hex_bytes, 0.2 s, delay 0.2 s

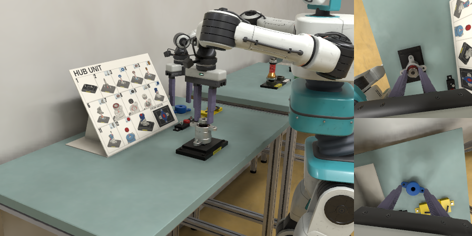R 23 482 1702, 0 100 0, 80 0 59, 76. L 96 422 1291, 0 100 0, -80 0 60, 39. Base. Camera 531, 1 31 95, 100 -2 0

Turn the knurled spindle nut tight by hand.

80080080080080080068E8008008007FD7FD255B2D800800800
